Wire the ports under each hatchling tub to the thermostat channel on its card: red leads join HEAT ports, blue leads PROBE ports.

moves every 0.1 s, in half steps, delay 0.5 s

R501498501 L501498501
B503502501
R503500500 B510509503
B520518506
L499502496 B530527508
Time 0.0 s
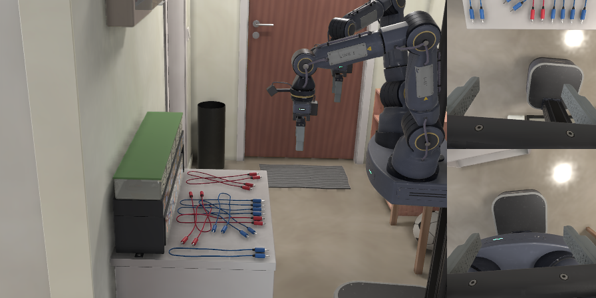C521 R598631728500600500510500599110e651556783 L557640638500600500511500599110e632559635

B538534511
B543540513
B546543514
B547543514
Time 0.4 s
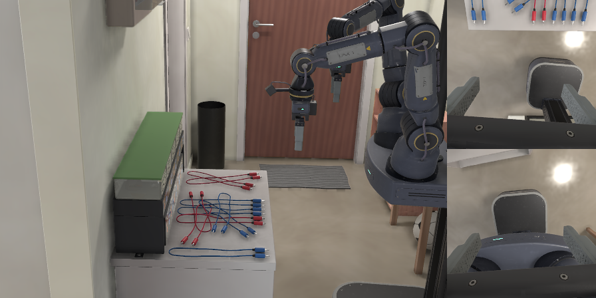C521 R596631726500600500510500600110e649556782 L555640637500600500510500599110e630559634

B546541513
B543539512
B537534511
B529527509
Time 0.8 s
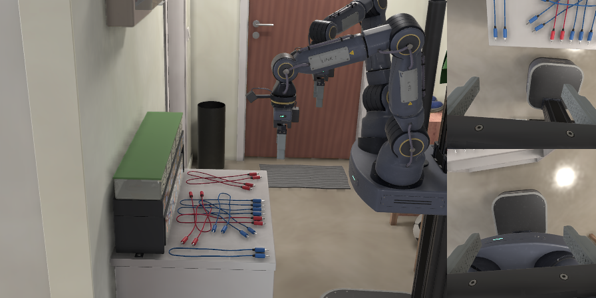C521 R577631710500600500506500600110e631556770 L539640619500600500507500600110e617559621

B520518506
B510509503
hold
hold
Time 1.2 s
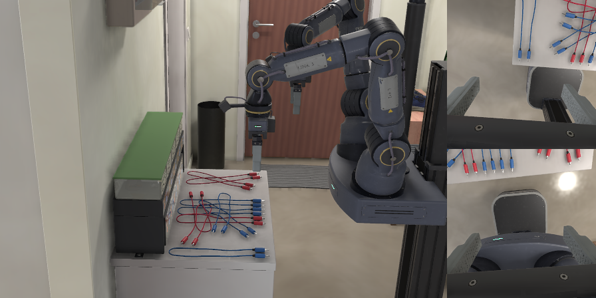C521 R557631691500600500503500600110e608556752 L522641599500600500503500600110e599559603

hold
hold
hold
R501498501
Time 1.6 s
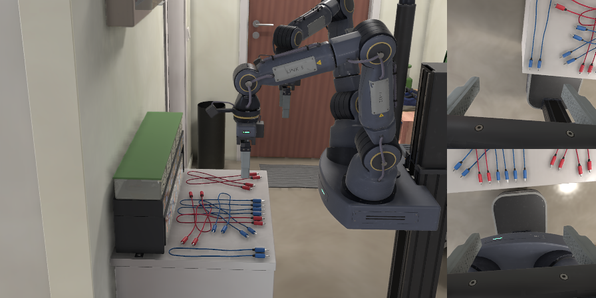C521 R549631683500600500501500600110e597556744 L516641590500600500502500600110e592559594

hold
hold
hold
R501500501 L501500501
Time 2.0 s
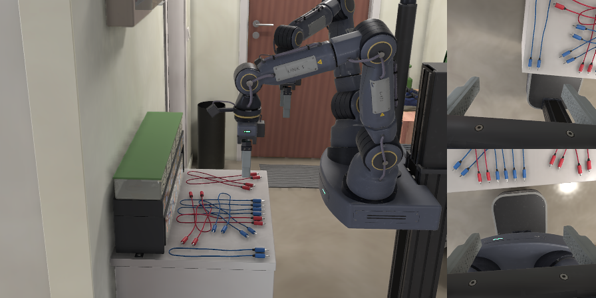C521 R550631683500600500501500600110e597556744 L516641591500600500502500600110e592559594

R501506501e500508500 L501506501e500508500
R501518501e500520500 L503516500e500520500
R503530500e500532500 L503528500e500532500
R503540500e500540500 L501538501e500540500
R504548501e499544499 L501548501e497544500
R503554503e497544500 L501554501e496544499
R501548501e497542500 L501548501e497542500
